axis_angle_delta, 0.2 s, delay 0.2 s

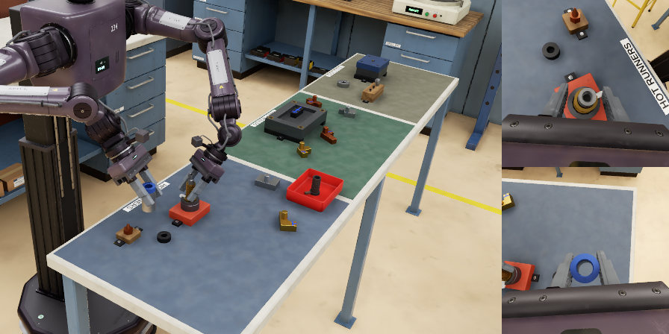R 480 -350 204, 61 3 -79, 4 -100 0, 34. L 465 -120 82, -39 -47 -79, -77 64 0, 50. Base. Camera 1049 -1357 964, -27 83 -50, 93 35 8

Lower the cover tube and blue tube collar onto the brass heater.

right position: 0.1 6.1 0.3; gripper: 2.4
left position: 1.6 2.1 6.2; rotation: 0.09 -0.07 0.99 1.1
base: 0.0 0.0 0.0
